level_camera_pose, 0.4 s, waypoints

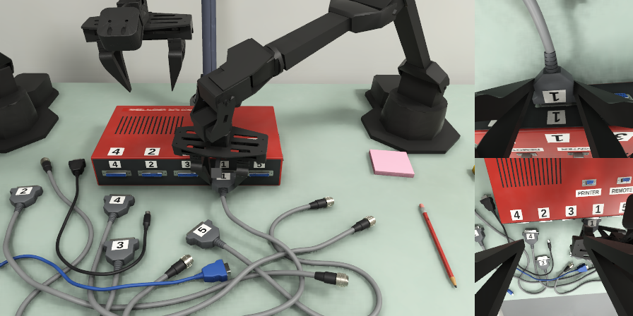R -135 266 559, 3 100 4, 100 -3 1, 66. L -21 437 533, 3 97 26, -99 0 14, 42. Camera 480, 1 59 81, 100 -1 0
R466567390503600504600497501066 L495609383503597526401500514042

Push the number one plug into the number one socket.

R466566390 L494609387504596527402499520057
